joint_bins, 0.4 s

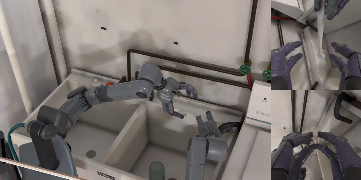R joints 64 29 -55 101 86 -45 152, 734 172 487, 29 89 -36, 10 -40 -91, 8, tips 22 -14 174, 22 13 174, -22 6 175, -22 -6 175. L joints 59 60 -37 123 61 -94 69, 696 297 501, 60 -4 -80, -74 -39 -54, 93, tips 22 57 176, 22 -56 176, -22 -56 176, -22 55 176. Torso joints 463. Camera 119 -934 1699, 21 75 -63, 95 -32 -6

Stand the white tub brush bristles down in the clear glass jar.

139 126 108 145 101 110 127 0 128 128 128 128 128 128 128 128 128 128 128 128 134 154 157 137 162 124 84 175 128 128 128 128 128 128 128 128 128 128 128 128 128
